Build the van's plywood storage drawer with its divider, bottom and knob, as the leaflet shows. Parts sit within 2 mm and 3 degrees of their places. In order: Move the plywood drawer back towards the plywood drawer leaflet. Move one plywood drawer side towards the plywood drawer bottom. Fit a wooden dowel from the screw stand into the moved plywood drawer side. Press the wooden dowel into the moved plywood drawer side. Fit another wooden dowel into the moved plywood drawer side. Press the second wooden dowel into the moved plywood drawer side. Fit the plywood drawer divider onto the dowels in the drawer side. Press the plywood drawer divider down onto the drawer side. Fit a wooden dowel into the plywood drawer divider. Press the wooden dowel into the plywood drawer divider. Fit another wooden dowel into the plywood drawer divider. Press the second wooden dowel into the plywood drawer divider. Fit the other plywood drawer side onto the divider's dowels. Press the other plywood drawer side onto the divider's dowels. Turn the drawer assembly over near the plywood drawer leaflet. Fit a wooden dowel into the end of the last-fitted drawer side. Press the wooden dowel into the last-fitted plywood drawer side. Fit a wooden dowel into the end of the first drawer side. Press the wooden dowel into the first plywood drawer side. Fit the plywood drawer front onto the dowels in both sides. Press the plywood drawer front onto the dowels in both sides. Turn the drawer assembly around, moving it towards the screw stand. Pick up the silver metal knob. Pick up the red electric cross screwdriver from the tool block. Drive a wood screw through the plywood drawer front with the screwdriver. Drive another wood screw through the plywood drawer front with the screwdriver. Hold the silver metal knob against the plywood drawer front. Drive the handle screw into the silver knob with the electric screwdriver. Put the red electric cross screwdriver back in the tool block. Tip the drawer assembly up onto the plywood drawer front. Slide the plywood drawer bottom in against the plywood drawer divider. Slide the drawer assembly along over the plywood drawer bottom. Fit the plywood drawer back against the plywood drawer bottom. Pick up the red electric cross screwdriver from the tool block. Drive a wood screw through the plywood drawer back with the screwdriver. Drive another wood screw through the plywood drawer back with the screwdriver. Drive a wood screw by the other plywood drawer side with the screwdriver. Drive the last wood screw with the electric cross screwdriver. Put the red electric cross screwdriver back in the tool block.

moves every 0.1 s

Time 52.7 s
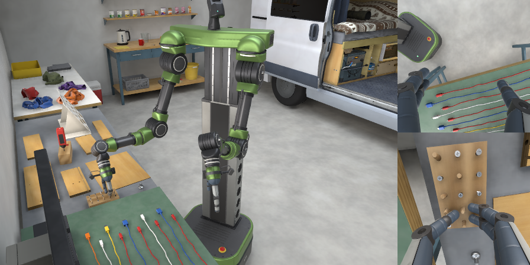C526 R385749588500600500451500587016t500483645i512516646m488516646e443690659 L519703513505600501511501401125t500572645i512430647m488429646e550689597

hold
hold
Rt500502500i500498500m500498500
Rt500504500i500496500m500496500
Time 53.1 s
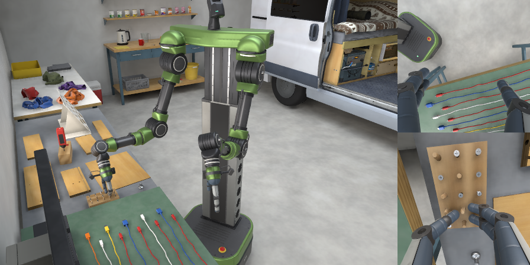C526 R385749588500600500451501587015t500483645i512516646m488516646e443690659 L519703513505600501511501401125t500572645i512430647m488429646e550689597

hold
Rt500505500i500496500m500496500
Rt500505500i500496500m500496500
Rt500505500i500496500m500496500
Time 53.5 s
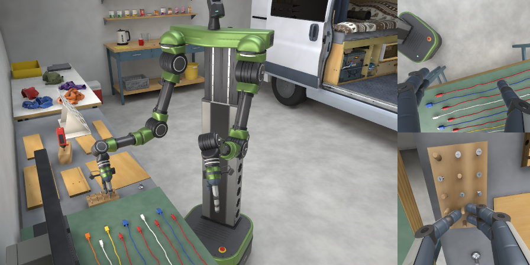C526 R385749588500600499451501587006t500488645i512511646m488511646e443690659 L519703513505600501511501401125t500572645i512430647m488429646e550689597

Rt500505500i500496500m500496500
Rt500505500i500496500m500495500
Rt500499500i500501500
Rt500503499i500498499m500499500
